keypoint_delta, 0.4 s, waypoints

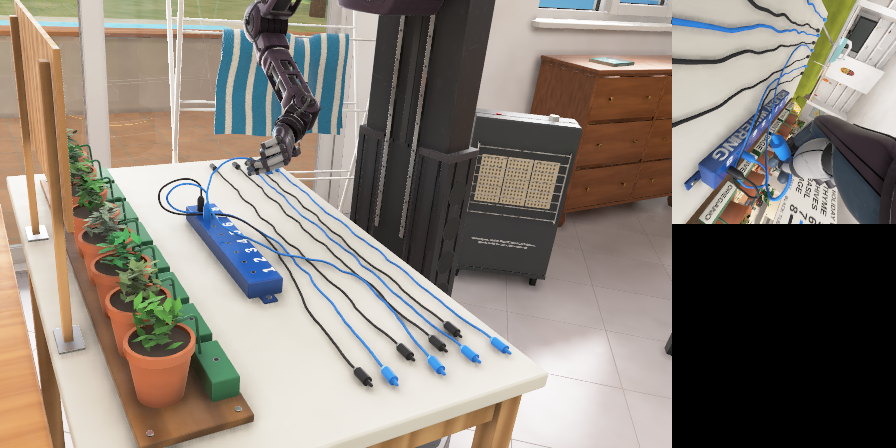R -130 430 1226, -82 36 -45, 50 5 -87, 0, tips 12 45 103, 21 42 105, 4 32 101, -8 35 48, -18 35 43. Base. Camera 536, 4 40 92, 100 -9 0

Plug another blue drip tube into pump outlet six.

R442505573529527471535527475t503517492i495487494m500497498r500501498l500500500 B500500500
